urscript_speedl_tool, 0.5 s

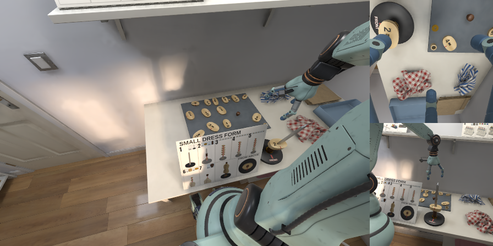R 431 407 377, 3 99 14, 20 -14 97, 112, tips 0 -64 147, 55 32 147, -56 32 147. Base. Camera 725, 0 82 57, 100 0 0

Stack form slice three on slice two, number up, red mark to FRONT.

speedl(in_tool([0.151, 0.101, 0.170, 0.10, -0.03, 0.22]), a=5)
rq_move(53)
set_thumb([0.000, 0.000, 0.000])
set_index([0.000, 0.000, 0.000])
set_middle([0.000, 0.000, 0.000])
set_base([0.000, 0.000, 0.000])
